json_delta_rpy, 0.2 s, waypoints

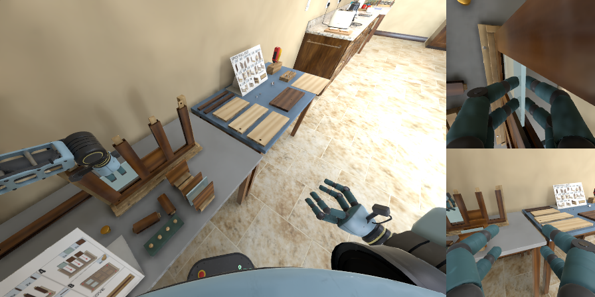R 272 -340 1020, 89 44 -10, 44 -90 -7, 60, tips 19 -38 131, 19 38 131, -19 38 131, -19 -38 131. L 498 358 963, 30 25 -92, 71 59 39, 2, tips 19 9 131, 19 -9 129, -19 -9 129, -19 9 131. Base. Camera 129 -12 1465, 63 -10 -77, -16 -99 0

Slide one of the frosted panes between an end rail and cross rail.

{"right": {"position": {"x": -0.3, "y": 0.0, "z": 0.1}, "thumb": {"thumb_x": 0.0, "thumb_y": -0.6, "thumb_z": 0.6}, "index": {"index_x": 0.0, "index_y": 0.1, "index_z": -0.1}, "middle": {"middle_x": 0.0, "middle_y": 0.8, "middle_z": -0.1}, "ring": {"ring_x": 0.0, "ring_y": -0.7, "ring_z": -0.1}}, "left": {"position": {"x": -0.5, "y": 0.0, "z": -26.7}, "rotation": {"roll": -0.2, "pitch": -0.5, "yaw": 0.0}, "grip": 0.00, "thumb": {"thumb_x": 0.0, "thumb_y": -9.1, "thumb_z": -3.8}, "index": {"index_x": -1.0, "index_y": 11.5, "index_z": -4.5}, "middle": {"middle_x": -1.0, "middle_y": 13.4, "middle_z": -6.4}, "ring": {"ring_x": -1.0, "ring_y": -18.5, "ring_z": -9.6}}, "base": {"forward": 0.1, "left": 0.2, "turn_left": 0.0}}
